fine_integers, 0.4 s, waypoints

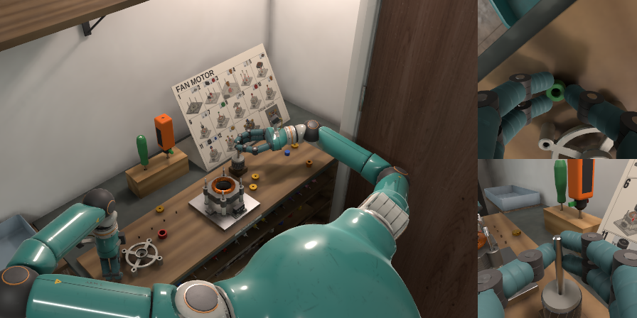R 609 -212 122, 37 93 -7, 93 -37 -1, 2, tips 0 -9 145, 12 10 146, -12 10 146. L 455 283 29, -3 2 -100, 87 -49 -4, 9, tips 0 14 145, 12 -11 146, -12 -12 146. Base. Camera -371 440 1046, 64 -42 -64, -56 -83 -1
60908,-21243,12207,-15499,-10406,-14321,171,0,-888,14488,1152,963,14647,-1151,1024,14614,45473,28294,2867,-26781,-15709,292,878,0,1446,14478,1151,-1127,14613,-1151,-1157,14613,0,0,0

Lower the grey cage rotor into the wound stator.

59197,-19287,19464,-15384,-10500,-14260,0,0,1283,13237,1152,-830,13752,-1151,-702,13806,45364,28393,2750,-26740,-15689,336,0,0,979,14332,1151,-776,14472,-1152,-884,14509,5,-1,1
